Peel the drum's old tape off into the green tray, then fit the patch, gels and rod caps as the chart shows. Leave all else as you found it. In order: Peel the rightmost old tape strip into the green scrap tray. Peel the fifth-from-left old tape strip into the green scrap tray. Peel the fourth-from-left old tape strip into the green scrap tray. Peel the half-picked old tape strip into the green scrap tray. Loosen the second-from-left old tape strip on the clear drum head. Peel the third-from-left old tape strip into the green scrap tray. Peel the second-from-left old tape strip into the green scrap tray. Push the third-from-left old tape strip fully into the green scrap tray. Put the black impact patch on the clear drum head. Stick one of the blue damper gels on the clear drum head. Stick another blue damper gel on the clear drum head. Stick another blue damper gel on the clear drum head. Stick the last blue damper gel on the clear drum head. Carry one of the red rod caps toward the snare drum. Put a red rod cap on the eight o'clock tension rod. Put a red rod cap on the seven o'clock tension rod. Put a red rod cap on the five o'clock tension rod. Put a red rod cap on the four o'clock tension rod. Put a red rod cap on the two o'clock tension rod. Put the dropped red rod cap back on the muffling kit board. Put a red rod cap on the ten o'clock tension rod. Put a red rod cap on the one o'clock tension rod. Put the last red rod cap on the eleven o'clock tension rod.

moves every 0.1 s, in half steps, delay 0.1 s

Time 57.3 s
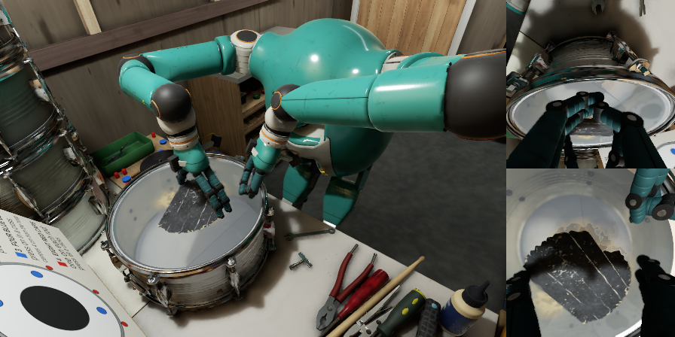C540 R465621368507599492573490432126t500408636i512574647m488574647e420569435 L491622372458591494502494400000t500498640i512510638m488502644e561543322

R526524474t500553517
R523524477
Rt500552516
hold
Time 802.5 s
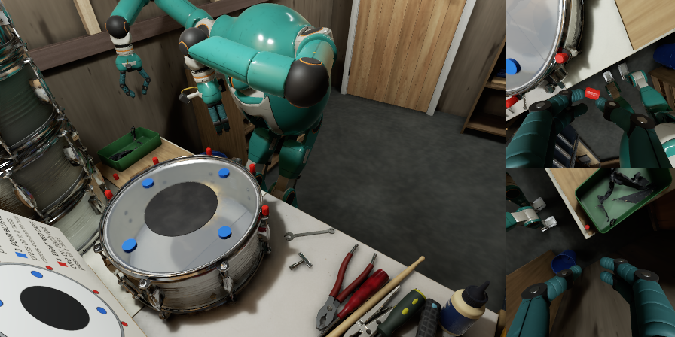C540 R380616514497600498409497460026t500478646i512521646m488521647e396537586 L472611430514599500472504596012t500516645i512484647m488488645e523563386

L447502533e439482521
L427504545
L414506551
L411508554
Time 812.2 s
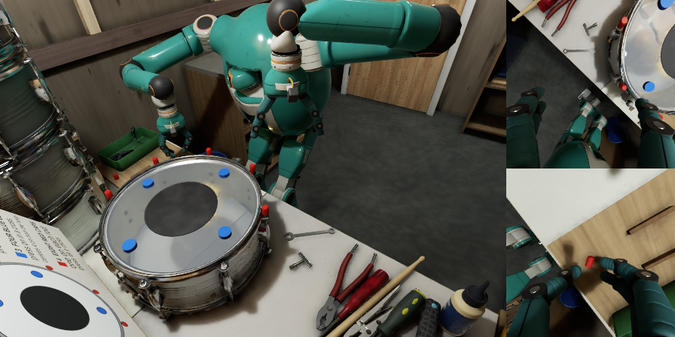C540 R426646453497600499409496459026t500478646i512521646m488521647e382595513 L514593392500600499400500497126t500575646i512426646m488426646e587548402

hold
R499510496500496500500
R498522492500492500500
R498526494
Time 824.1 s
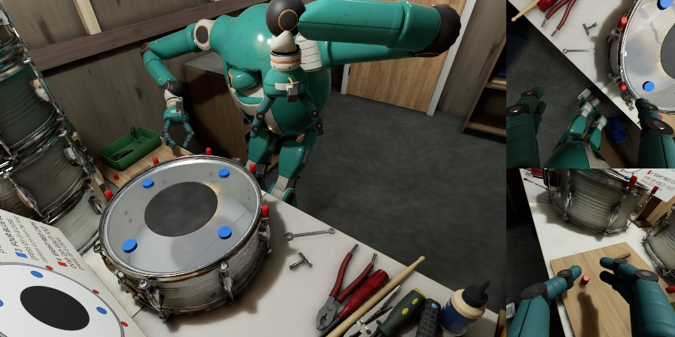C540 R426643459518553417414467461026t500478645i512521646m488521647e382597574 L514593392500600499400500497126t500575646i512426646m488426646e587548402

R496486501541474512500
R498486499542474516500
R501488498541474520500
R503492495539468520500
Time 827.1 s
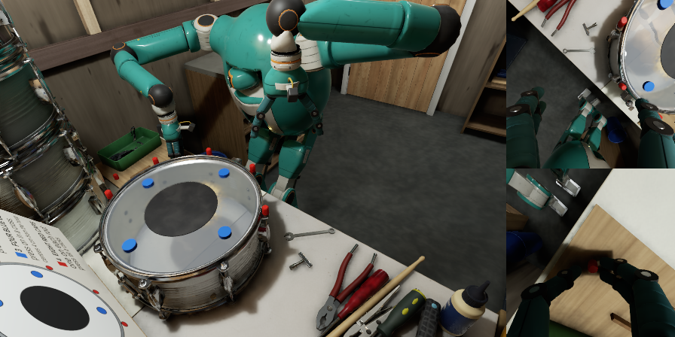C540 R425654457501600500503500400026t500478645i512521646m488521647e378581515 L514593392500600499400500497126t500575646i512426646m488426646e587548402

R502500499t500505500i500496500m500494500
R504500499
Rt500505500i500496500
Rt500505500i500496500m500494500
Rt500505500i500496500m500494500
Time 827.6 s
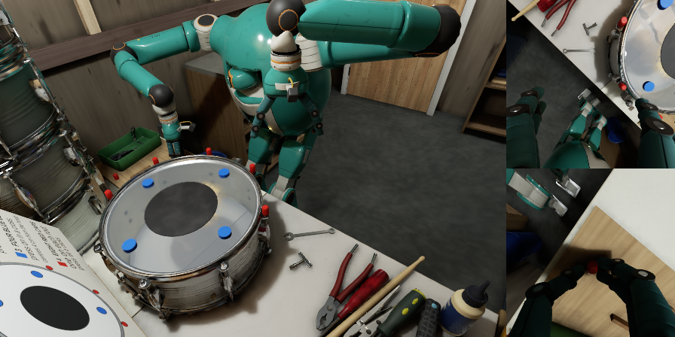C540 R425654457501600500503500400016t500483645i512517646m488515647e378581515 L514593392500600499400500497126t500575646i512426646m488426646e587548402

Rt500505500i500496500m500494500
Rt500505500i500496500m500494499
Rt500505500i500496500m500494499
Rt500501500i500499500m500499500
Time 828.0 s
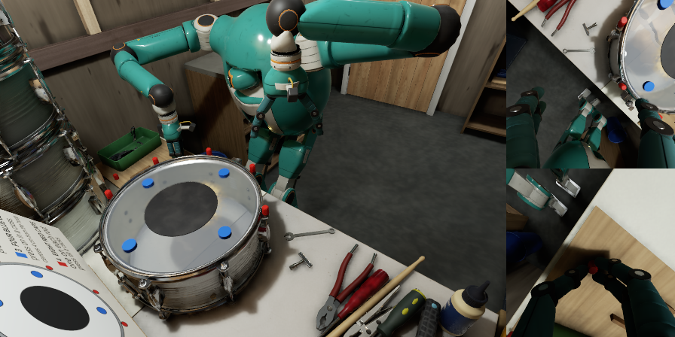C540 R425654457501600500503500400006t500488646i512514647m488509647e378581515 L514593392500600499400500497126t500575646i512426646m488426646e587548402

Rt500504498i500496499m500498499
Rt500508496i500493497m500495498
Rt500510495i500491496m500493497
Rm500494497
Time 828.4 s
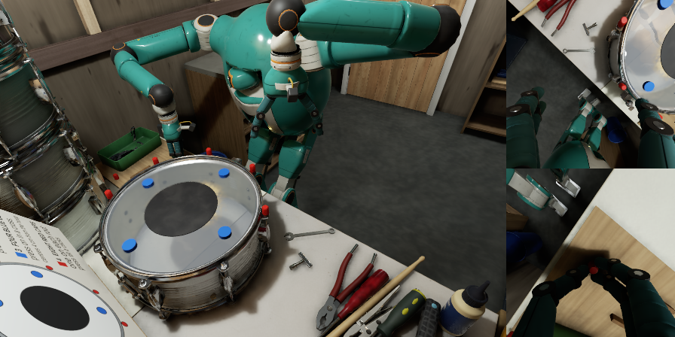C540 R425654457501600500503500400002t500491645i512513647m488506646e378581515 L514593392500600499400500497126t500575646i512426646m488426646e587548402

Rt500509496i500491496m500495498
R500496500
R500484500
R500466500
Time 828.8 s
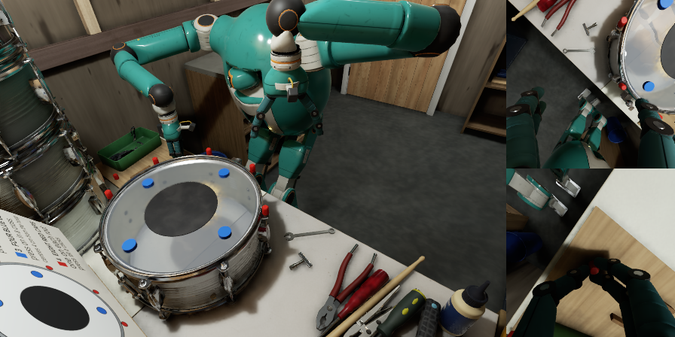C540 R425654457501600500503500400000t500491644i512513646m488505645e378581515 L514593392500600499400500497126t500575646i512426646m488426646e587548402

R500440500
R498418494501498502500
R499402482500486500500e505442488
R500390469500470500500
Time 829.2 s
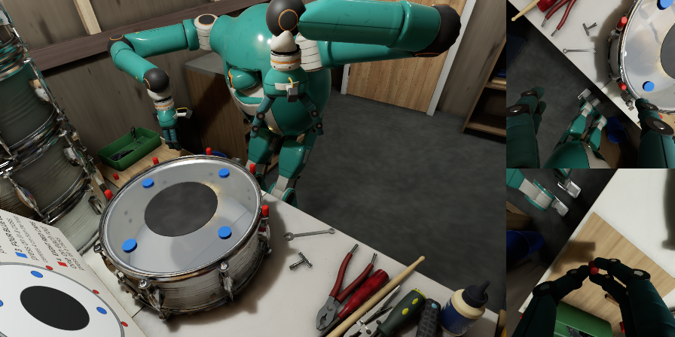C540 R425636455501600500507500400000t500491644i512513646m488505646e378571514 L514593392500600499400500497126t500575646i512426646m488426646e587548402

R497386459500464500500
R497390459500462500500
R498400461499466498500
R497416468500472500500i500490496m500498499
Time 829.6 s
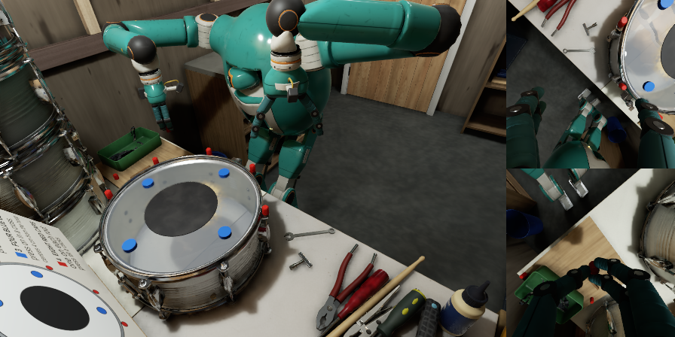C540 R424615447500600500531500405000t500492644i512513646m488503645e380562510 L514594392500600499400500497126t500575646i512426646m488426646e587548402

R497438476500478500500
R500458484500486500500
R500480494500494500500
hold
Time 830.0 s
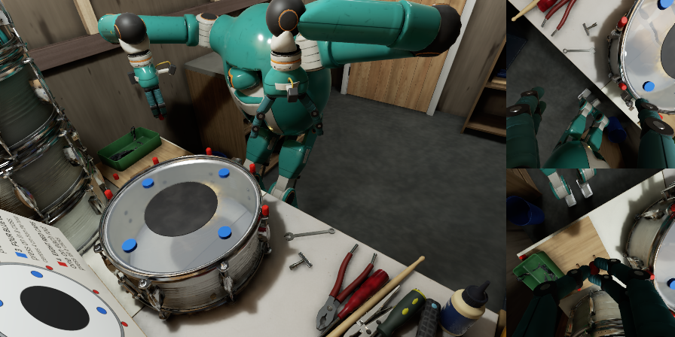C540 R424602442501600500544500410000t500492644i512513646m488503645e383556506 L514594392500600499400500497126t500575646i512426646m488426646e587548402

hold
Ri500489496m500499500
B501502501
B503505501
B505509502
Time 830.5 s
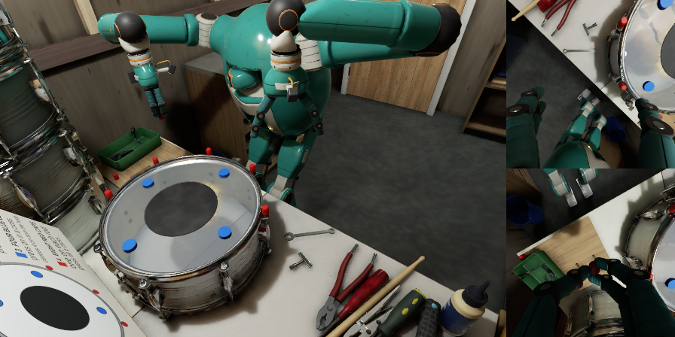C540 R424602442501600500544500410000t500492644i512513646m488503645e384556505 L514593392500600499400500497126t500575646i512426646m488426646e587548402

B508514504
B510518505
B512521505
B513523506
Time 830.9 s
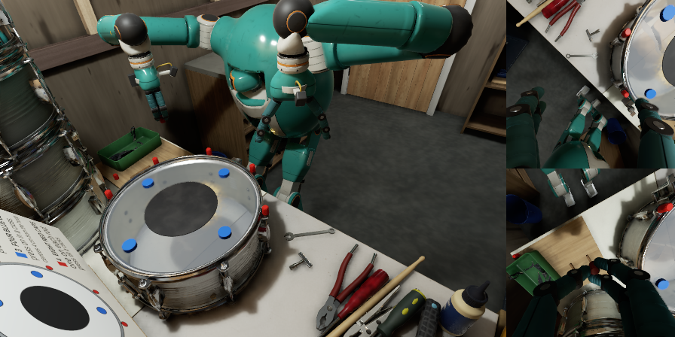C540 R427602435501600500545499411000t500492644i512513646m488503645e386556498 L518593386500600499400500496126t500575646i512426646m488426646e591548396

R499500498 B515526507
B516529508
B518532509
Rt500507497i500488495m500501500 B519534509
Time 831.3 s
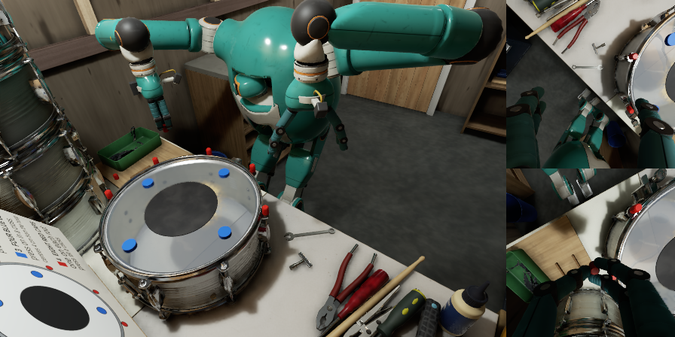C540 R433602421501600500547499412000t500492644i512513646m488503645e391556483 L525593374500600499400500494126t500575646i512426646m488426646e597548386

B520535509
B520537510
B521538511
Ri500489496 B521538510
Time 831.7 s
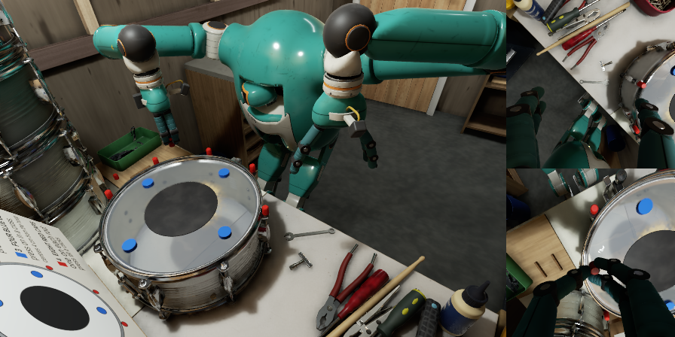C540 R442602402501600500549500413000t500492644i512513646m488504645e398556463 L535593358500600499400500491126t500575646i512426646m488426646e607548372

B521538510
B521538510
B521537510
B520536510
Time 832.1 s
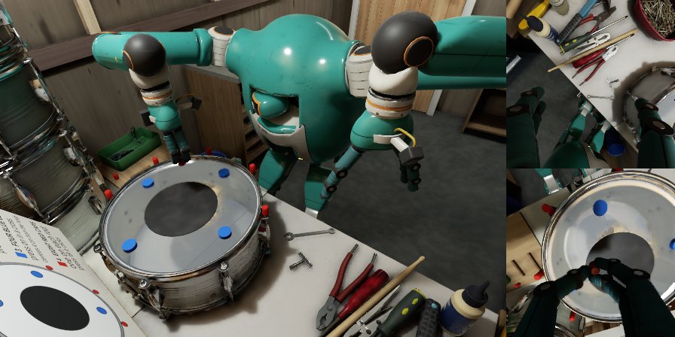C540 R452602382501600500552500415000t500492644i512513646m488504645e406556441 L547593340500600499401500488126t500575646i512426646m488426646e619548357

B519534510
B518532509
B517531508
B516528507
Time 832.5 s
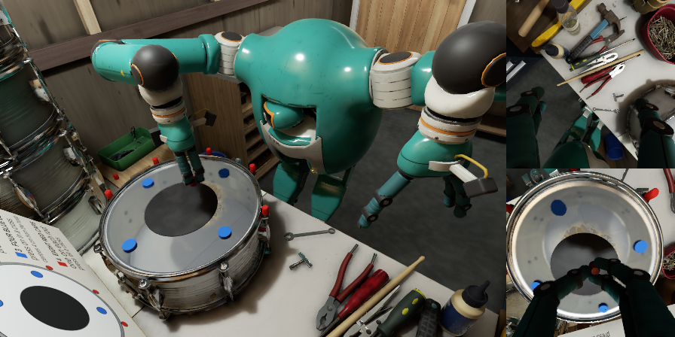C540 R463602362501600500555500416000t500492644i512513646m488504645e416556417 L559593323500600499401500485126t500575646i512426646m488426646e631548340

Ri500488495 B514525506
B513522506
B511518505
B508515504
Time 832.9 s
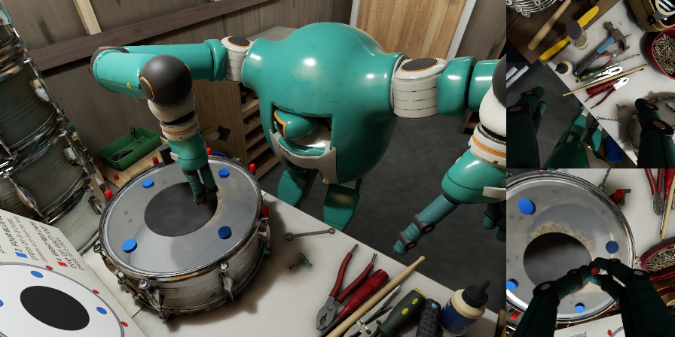C540 R470602350501600500556500417000t500492644i512513646m488504645e421556407 L566594313500600500401500483126t500575646i512426646m488426646e637548333

B506511503
B504507502
B502503501
hold
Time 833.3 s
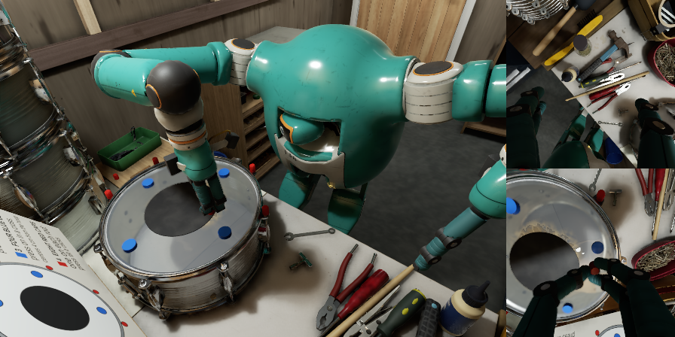C540 R474602344501600500557500418000t500492644i512513646m488504645e424556401 L571594308500600500402500482126t500575646i512426646m488426646e641548329

hold
hold
hold
R503506482m500501501
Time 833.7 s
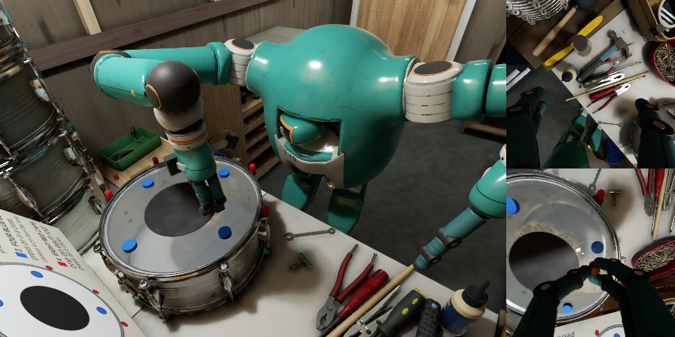C540 R473602344501600500557500418000t500492644i512513646m488504645e424556400 L570593309500600499402500482126t500575646i512426646m488426646e641548329

R506512463
R512522439
R516528421
R517530419
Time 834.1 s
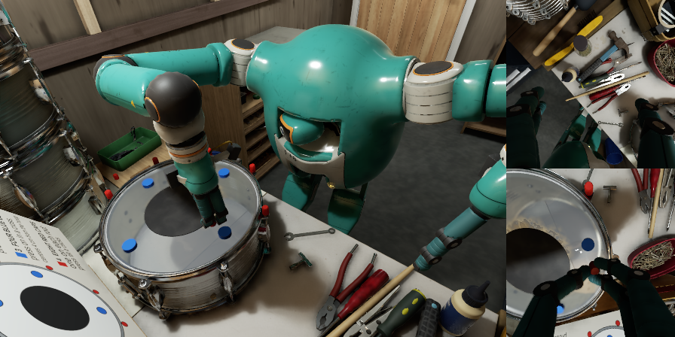C540 R475605337501600500557500418000t500492644i512513646m488504645e428558395 L570593308500600499402500482126t500575646i512426646m488426646e641548329

R516528429498502501500
R510530454
R502530479
R500520494
